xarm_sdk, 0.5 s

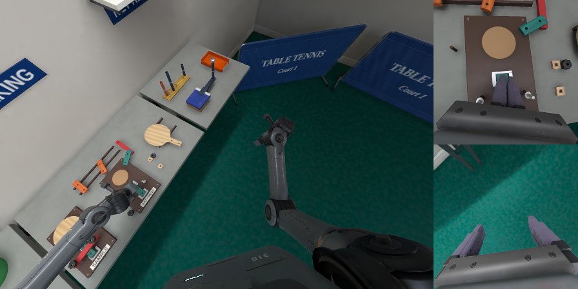R 473 -355 95, 17 9 -98, 37 -93 -2, 94. L 394 416 64, 44 23 -87, 50 -86 3, 6. Base. Camera 214 -14 864, 35 -9 -93, -24 -97 0
right.set_servo_cartesian([472.5, -355.3, 95.2, -178.6, -10.8, 21.2])
right.set_gripper_position(850)
left.set_servo_cartesian([394.2, 415.5, 63.9, 178.0, -29.7, 31.1])
left.set_gripper_position(59)
base.move(0.0, 0.0, 0.0)

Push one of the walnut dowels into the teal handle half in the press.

left.set_servo_cartesian([394.4, 416.4, 53.2, 178.0, -29.7, 31.1])
left.set_gripper_position(0)
base.move(-0.1, 0.1, 0.0)
